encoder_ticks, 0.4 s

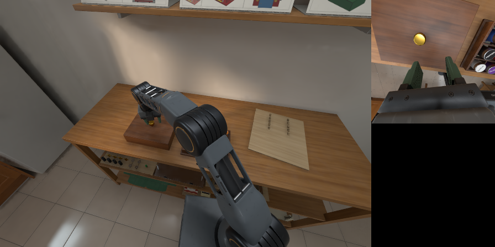R joints -46 42 68 -7 65 32, 482 402 1046, 14 -1 -99, 27 -96 5, 52. Torso joints 543. Base. Camera 18 176 1569, 66 8 -75, 13 -99 0
1529,2530,2819,1969,2787,2417,52,543,0,0,2048

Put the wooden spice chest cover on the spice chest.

1527,2602,2715,1957,2806,2609,52,543,0,0,2048
